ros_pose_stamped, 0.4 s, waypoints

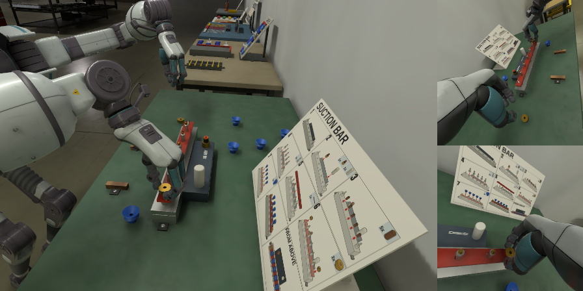R 828 -70 96, 0 1 -100, 98 -22 -1, 19, tips 20 36 153, 34 76 154, 8 76 154. L 613 389 184, 0 1 -100, -87 49 0, 18, tips 21 -39 153, 34 -77 155, 9 -77 154. Base. Camera 1069 -444 497, -25 80 -54, 94 33 5
right_pose: {position: {x: 0.8285, y: -0.0699, z: 0.0963}, orientation: {x: -0.780, y: -0.626, z: -0.003, w: 0.006}}
right_gripper: {position: 0.0193}
right_thumb: {thumb_x: 0.0195, thumb_y: 0.0361, thumb_z: 0.1527}
right_index: {index_x: 0.0338, index_y: 0.0755, index_z: 0.1542}
right_middle: {middle_x: 0.0082, middle_y: 0.0760, middle_z: 0.1537}
left_pose: {position: {x: 0.6125, y: 0.3889, z: 0.1844}, orientation: {x: -0.503, y: 0.864, z: 0.004, w: 0.002}}
left_gripper: {position: 0.0183}
left_thumb: {thumb_x: 0.0210, thumb_y: -0.0385, thumb_z: 0.1529}
left_index: {index_x: 0.0335, index_y: -0.0772, index_z: 0.1547}
left_middle: {middle_x: 0.0091, middle_y: -0.0772, middle_z: 0.1541}
base: {forward: 0.0000, left: 0.0000, turn_left: 0.000}

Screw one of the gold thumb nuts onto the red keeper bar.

right_pose: {position: {x: 0.8292, y: -0.0708, z: 0.0939}, orientation: {x: -0.784, y: -0.621, z: 0.000, w: 0.001}}
right_gripper: {position: 0.0045}
right_thumb: {thumb_x: 0.0212, thumb_y: 0.0415, thumb_z: 0.1517}
right_index: {index_x: 0.0333, index_y: 0.0731, index_z: 0.1537}
right_middle: {middle_x: 0.0082, middle_y: 0.0734, middle_z: 0.1532}
left_pose: {position: {x: 0.6128, y: 0.3880, z: 0.1847}, orientation: {x: -0.503, y: 0.864, z: 0.004, w: 0.003}}
left_gripper: {position: 0.0187}
left_thumb: {thumb_x: 0.0210, thumb_y: -0.0382, thumb_z: 0.1528}
left_index: {index_x: 0.0332, index_y: -0.0773, index_z: 0.1546}
